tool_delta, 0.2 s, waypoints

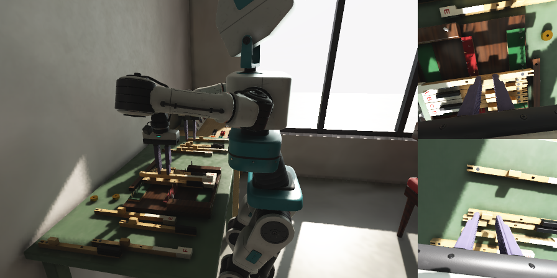R -117 466 1311, 0 100 0, 98 0 -18, 36. L -181 423 803, 0 100 0, -98 0 17, 25. Base. Camera 525, 0 34 94, 100 1 0

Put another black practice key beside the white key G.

R500500504 L498500506500500500490 B500500500
